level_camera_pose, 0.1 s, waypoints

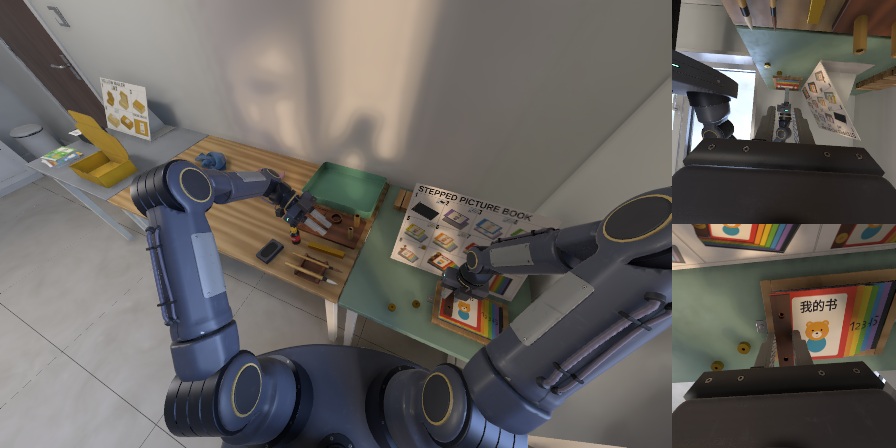R 363 692 280, 0 100 1, 92 0 -40, 23. L -36 554 447, 78 50 -38, 44 0 90, 24. Base. Head 4 50. Camera 1518, 0 77 64, 100 0 0
R591673320500600501592500460023 L491638362578550462544500590024 B500500500 E500500

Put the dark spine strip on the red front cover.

R591674320500600500591501458000 L491638362578550462544499590024 B499500500
